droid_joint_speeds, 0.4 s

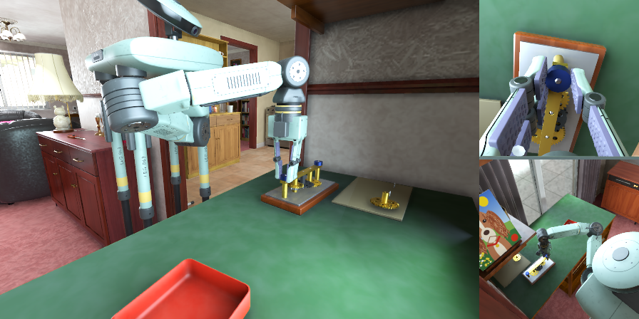R joints 60 104 -71 119 -68 100 -36, 615 17 894, 0 0 -100, -99 -17 0, 23. Torso joints 551. Base. Camera 931 -485 1083, -67 70 -25, 72 69 -1

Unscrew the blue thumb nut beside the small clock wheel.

[0.01, 0.01, 0.00, 0.00, 0.01, -0.01, -1.95, 0.89, -0.001, 0.000, 0.000, 0.000]
